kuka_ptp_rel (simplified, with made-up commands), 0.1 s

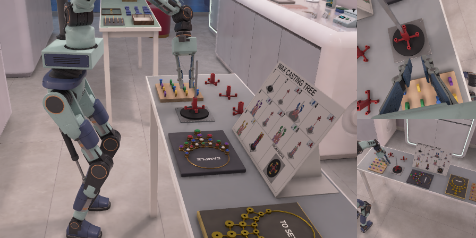R joints 57 49 57 105 -81 64 117, 520 -260 100, 9 -45 -89, -98 -20 0, 26. Torso joints 387. Base. Camera 516 -1766 658, -1 90 -43, 100 3 3

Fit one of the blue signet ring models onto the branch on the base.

PTP_REL {A1 -0.86, A2 -0.90, A3 0.75, A4 3.00, A5 -0.03, A6 0.33, A7 3.52}
